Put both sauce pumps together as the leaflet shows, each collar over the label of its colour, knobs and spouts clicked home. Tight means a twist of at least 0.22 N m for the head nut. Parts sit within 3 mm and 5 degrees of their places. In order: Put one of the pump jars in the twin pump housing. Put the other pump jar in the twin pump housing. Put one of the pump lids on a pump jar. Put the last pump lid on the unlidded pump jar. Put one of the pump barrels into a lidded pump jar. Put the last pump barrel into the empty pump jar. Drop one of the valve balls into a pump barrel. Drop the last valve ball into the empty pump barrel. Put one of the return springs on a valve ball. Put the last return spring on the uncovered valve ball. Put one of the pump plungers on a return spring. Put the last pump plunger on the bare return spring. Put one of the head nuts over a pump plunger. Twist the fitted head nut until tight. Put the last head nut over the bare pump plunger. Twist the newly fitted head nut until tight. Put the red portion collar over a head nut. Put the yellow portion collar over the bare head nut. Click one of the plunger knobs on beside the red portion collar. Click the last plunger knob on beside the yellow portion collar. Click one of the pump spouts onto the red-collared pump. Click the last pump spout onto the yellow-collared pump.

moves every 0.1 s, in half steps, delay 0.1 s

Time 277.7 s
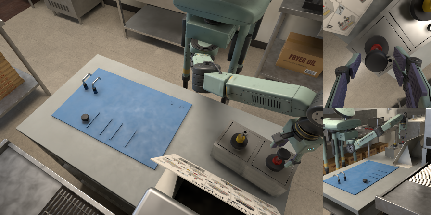C554 R591664320500600499484500599061e534637382

hold
hold
R494474499492502498500
R482448498485502496500
R456438503485504496500
R431442505486504497500e442482525
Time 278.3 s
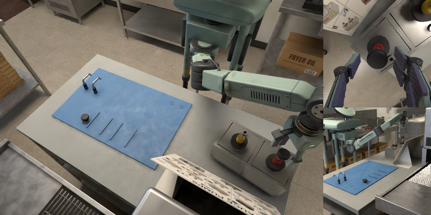C554 R589659320501600494485506599060e532635384

R411458507492504498500e432492524
R399478511497506499494e427498525
R392490515501506502500
R391496518501504502500
R394504518499504503500
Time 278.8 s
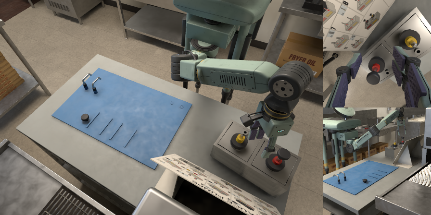C554 R563649323502599487490513599054e509632393

R391510521501506504500
R393514524502506503500
R394516526502506503500
R397518526501504502500e436520541
R395520527501504502500
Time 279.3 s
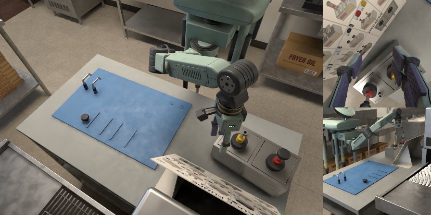C554 R537652329499599487494513599054e494634403

R396524529502506503500
R399524530502506503500
R399524532502506503500
R399526532
R400528534501504502500e454528550
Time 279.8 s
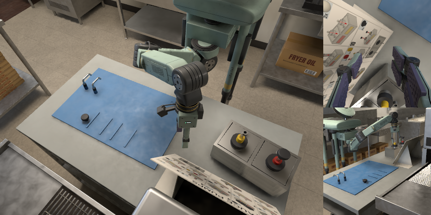C554 R509658337496599488499512599054e478640417

R399530537502506503500e457530551
R400528538502506503500
R405528538502506503500
R402530540502506503500
R403530539501504502500e477514559
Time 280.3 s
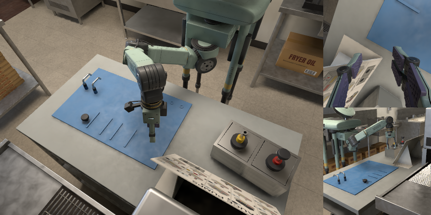C554 R483666347494599489503511599054e467647431

R404532541501504502500e484502562
R402532544502506503500
R408530543502506503500
R408534546501506502500
R409534547501506502500
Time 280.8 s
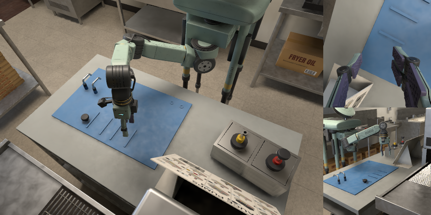C554 R457674358492599491507510599054e462650446

R405536549
R407536548501504502500
R410536549502506503500
R410536553502506503500e499500537
R413536554501506502500e500498536
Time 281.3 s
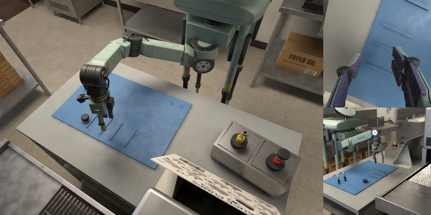C554 R432684371490599492512509599054e459656457

R414536555501506502500
R414538555501506502500
R419540555503504498500
R425538553506504494500
R441534545506504491500
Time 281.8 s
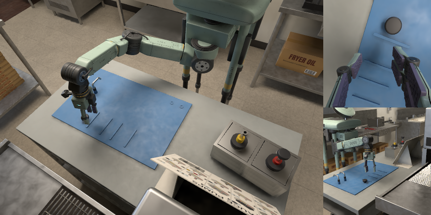C554 R410694386491599495516507598054e458659464

R458528534507502488500
R471522522506502491500
R485516513504502495500
R493508504
R498504501502500499500
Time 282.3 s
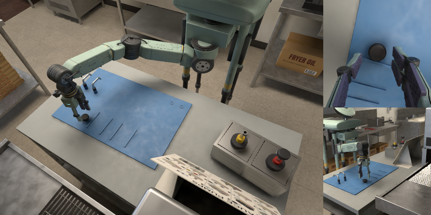C554 R399701394499600499519501598054e457662460

R500500500
hold
R500502500
R501518497
R502536496
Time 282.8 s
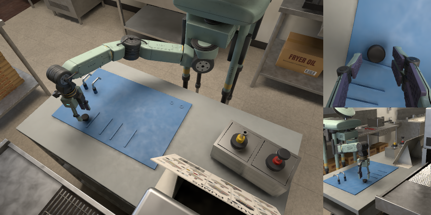C554 R398702394500600500519500598054e457663459

R501542497
R500536500
R500522500
hold
hold
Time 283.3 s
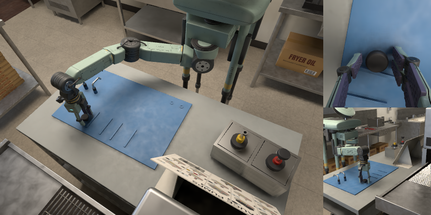C554 R399710394500600500519500598054e456667461

R500500500500500500472
hold
hold
hold
hold
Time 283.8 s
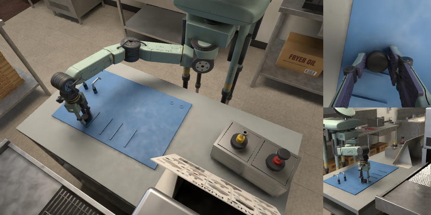C554 R399710394500600500519500598037e456667461

hold
hold
hold
hold
hold
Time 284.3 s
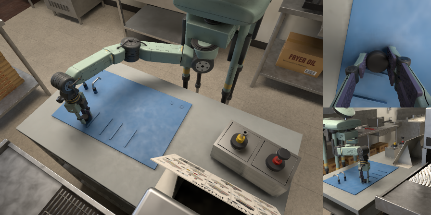C554 R399710394500600500519500598035e456667461

R500482500
R500466500
R502460499
R500468500
R500480500
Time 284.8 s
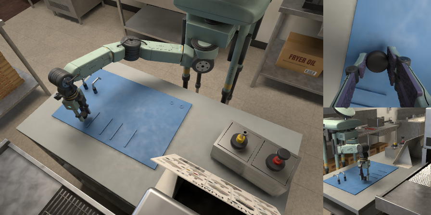C554 R399704394500600500519500598035e457664460

hold
hold
hold
R523484494500498500500
R549470486500494500500
R574462477500492500500e510474525
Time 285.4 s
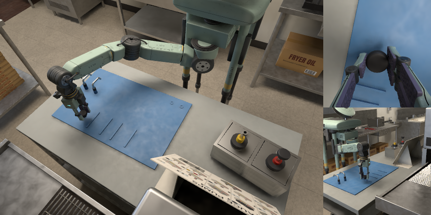C554 R400701393500600500519500598035e457662460

R589462471500492500500e513462523
R598464470501492497500e513466520
R600468469501490497500
R600470469501490497500
R601470468501492497500
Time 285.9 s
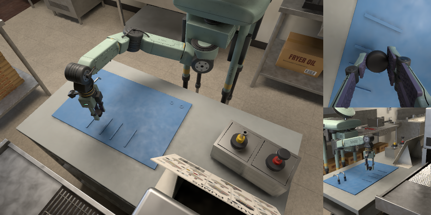C554 R424692386499600500511500599035e460654466

R601470468499492498500
R603470467499490498500
R603470467501490497500
R601472468501492497500
R601474468499492498500e506484469
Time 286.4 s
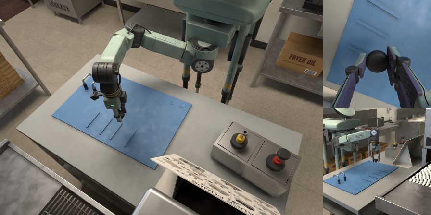C554 R451684377499600500502500600035e462648463

R601472468500490500500e503494462
R603472467502490499500
R601474468501490497500
R601474468499490498500
R601476468499492498500
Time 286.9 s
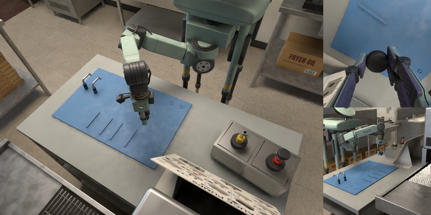C554 R478677369499600500494500600035e465643454

R601476468500492500500
R603474467500490500500e522480439
R603474467499490498500e521490431
R601476468499490498500e525492430
R600478469500490500500e526502420
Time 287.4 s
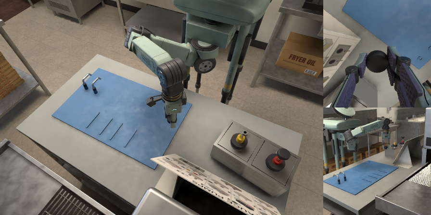C554 R505670360499600500485500599035e471637438

R601476468500492500500e534498419
R601478468499492498500e544486429
R601478468499490498500e549492426
R604478468499490498500e552502419
R603482467500490500500e559496424
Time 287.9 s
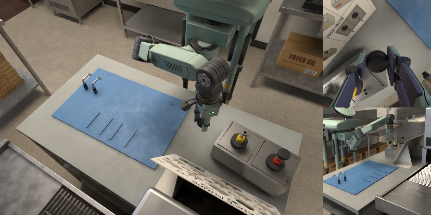C554 R532664351499600500477500597035e481635418

R597486468500492500500e564486437
R592486472499492498500e563486450
R578490476499494498500e557490459
R561496480497494499500e544504461
R542502486e525516466
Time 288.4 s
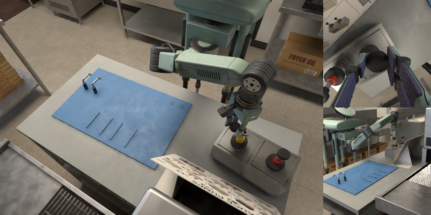C554 R558660344499600501470499595035e498632401

R523506492500498500500e514520474
R509504496
hold
R500500500
hold
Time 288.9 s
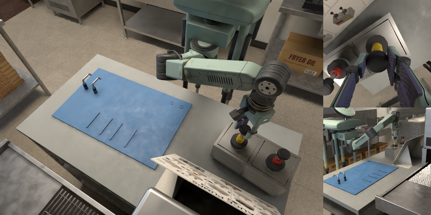C554 R564660341499600500468500595035e502635395

R500502500
hold
R500504500
R500506500
R500508500
R500510500
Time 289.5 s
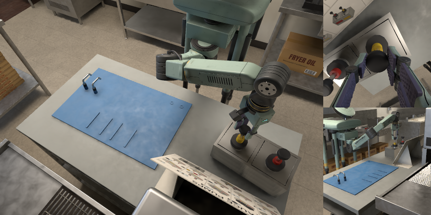C554 R564661341499600500468500595035e502636395

R500512500
hold
hold
hold
R500514500
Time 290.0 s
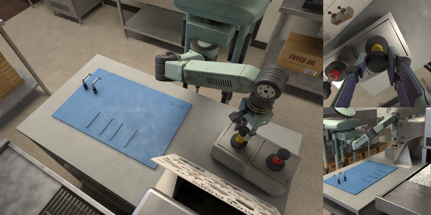C554 R564663341499600500468500595035e501637395

R500528500
R500522500
hold
hold
R499506498
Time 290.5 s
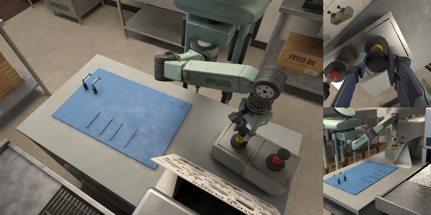C554 R564664342499600499468500595035e500637395

R499490498
R500474500
R501466502
R501476502
hold
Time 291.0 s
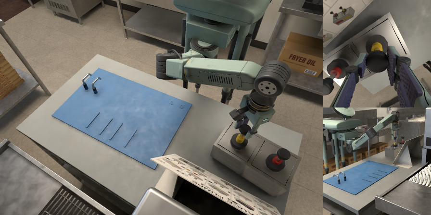C554 R564660342499600500468500595035e502635396

hold
hold
R500516500
R498532501500500500525
R498528501
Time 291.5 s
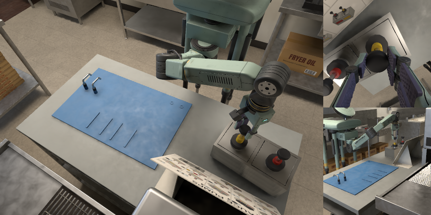C554 R564662342499600500468500595035e502635396

R500512500
hold
hold
hold
hold
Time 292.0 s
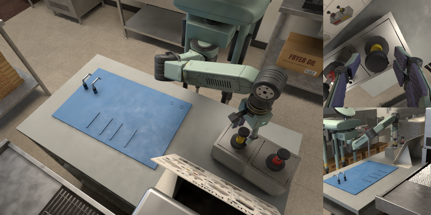C554 R564664342499600500468500595060e500637396

hold
R489478502500496500500
R475458505500494500500e495492511
R446452513500492500500e477496520
R421464519500490500474
R403476525500490500500
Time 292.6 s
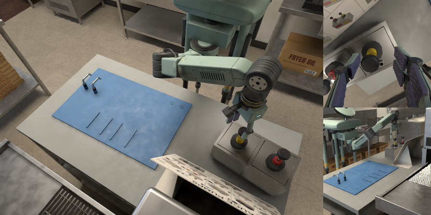C554 R556656343499600500463500593060e498635398

R401488528500490500500e442498561
R399496532500488500500e441496569
R398502535501488502500e444498571
R398506538503490501500e446504570
R399510540503490501500e450508572
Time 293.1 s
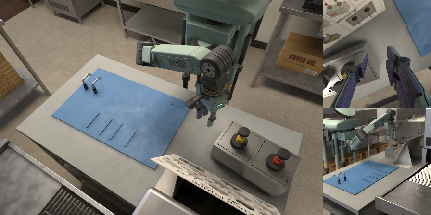C554 R529655352500600499454500589034e483636414

R402510540500488500500e456510574
R403512542501488502500e460512573
R402514544501490502500e463514573
R403516546501490502500e468514575
R404518548500488500500e473516574
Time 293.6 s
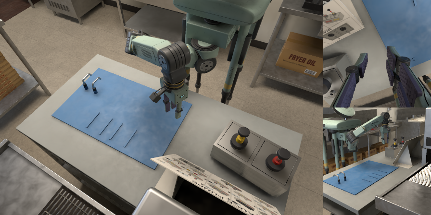C554 R502658363500600499445500583034e470639434

R405518549500488500500e476516572
R405518549501488502500e481516571
R407520551501490502500e485516568
R406522554501490502500e488516568
R407522556500488500500e492516566
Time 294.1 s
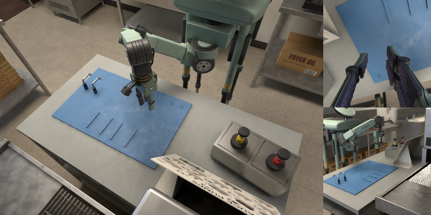C554 R477663377500600499436500577034e464644454

R412522555500488500500e496514565
R411524558501490502500e504502567
R412522559501490502500e508500562
R415522560501488502500e513494559
R413524561500488500500e510502554
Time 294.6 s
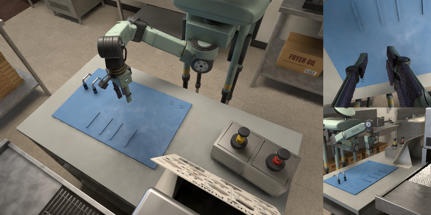C554 R453669392500600500428500570034e464646472

R414524563500490500500
R418526565501490502500e506514544
R417526566501488502500e512502543
R419526569501488502500e510504537
R421528568500488500500
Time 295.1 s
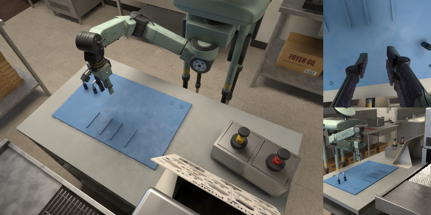C554 R431676409500600500421500562034e466648484

R422530570500488500500
R424530570501490502500e506512527
R431530569499490503500e510498525
R439528563499490503500
R446526556501492502500
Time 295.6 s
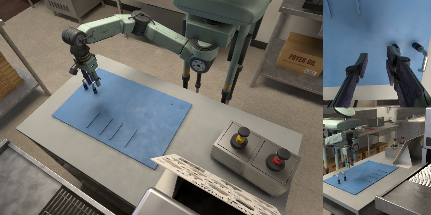C554 R411684428500600500416501553034e467652492

R460524544501494502500
R474520530501496502500
R485516517
R494510506500498500500
hold
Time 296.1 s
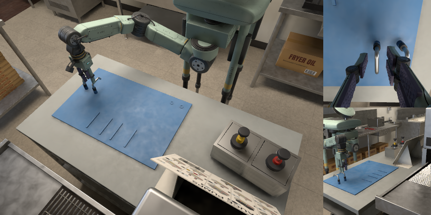C554 R403689437500600500413500550034e467655494

hold
R500498500
R500502500
R502518499
R501536497
R501552497500502500500
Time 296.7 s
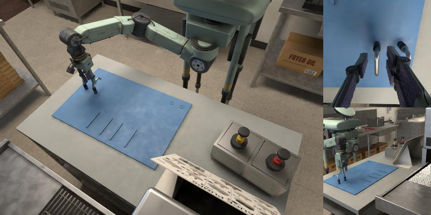C554 R403692437500600500413500549034e467656495

R502558499
R501552502
R500542500
R500524500
hold
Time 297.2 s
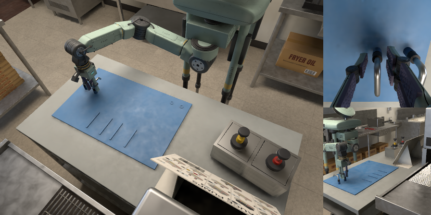C554 R404705437500600500413500550034e467662498

hold
R500498500500500500473
hold
hold
hold
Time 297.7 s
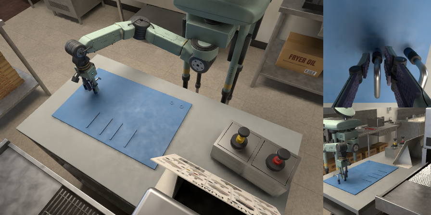C554 R403705437500600500413500550022e467663498

hold
hold
hold
hold
hold
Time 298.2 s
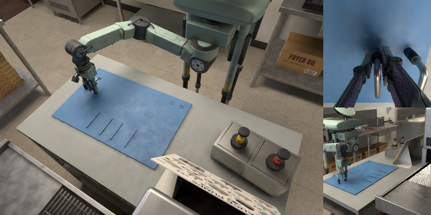C554 R403705437500600500413500550016e467663498

hold
R500484500
R500468500
R500460500
R500466500
